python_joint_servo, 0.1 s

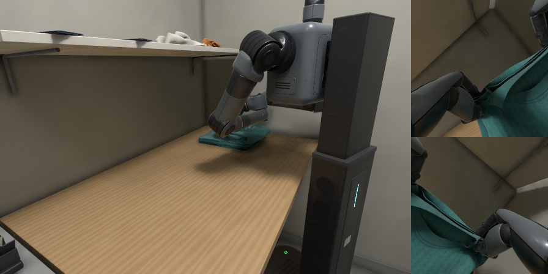R joints 0 37 -21 112 22 -23 13, 607 -194 970, 54 25 -81, 74 32 59, 1, tips 15 36 124, 24 53 125, 6 54 127, -12 44 119. L joints 29 14 -71 95 -41 -101 94, 524 -7 966, 53 24 -81, -74 -33 -58, 3, tips 16 -34 124, 24 -54 126, 6 -54 126, -13 -48 121. Torso joints 738. Base. Camera -431 791 1251, 78 -54 -31, -58 -81 -3
right.servo_j([0.002, 0.644, -0.359, 1.946, 0.392, -0.402, 0.225])
right.gripper.move(0.001)
right.move_thumb(0.015, 0.036, 0.124)
right.move_index(0.024, 0.053, 0.125)
right.move_middle(0.006, 0.054, 0.127)
right.move_ring(-0.012, 0.044, 0.119)
left.servo_j([0.509, 0.242, -1.237, 1.650, -0.709, -1.760, 1.641])
left.gripper.move(0.003)
left.move_thumb(0.016, -0.034, 0.124)
left.move_index(0.024, -0.054, 0.126)
left.move_middle(0.006, -0.054, 0.126)
left.move_ring(-0.013, -0.048, 0.121)
torso.move(0.738)
base.move(0.000, 0.000, 0.000)

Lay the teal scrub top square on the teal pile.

right.servo_j([0.081, 0.641, -0.401, 1.875, 0.411, -0.450, 0.223])
right.gripper.move(0.000)
right.move_thumb(0.023, 0.078, 0.101)
right.move_index(0.022, 0.029, 0.113)
right.move_middle(0.006, 0.036, 0.117)
right.move_ring(-0.012, 0.042, 0.118)
left.servo_j([0.504, 0.249, -1.193, 1.627, -0.648, -1.703, 1.636])
left.gripper.move(0.000)
left.move_thumb(0.023, -0.075, 0.101)
left.move_index(0.022, -0.025, 0.111)
left.move_middle(0.006, -0.039, 0.118)
left.move_ring(-0.012, -0.048, 0.120)
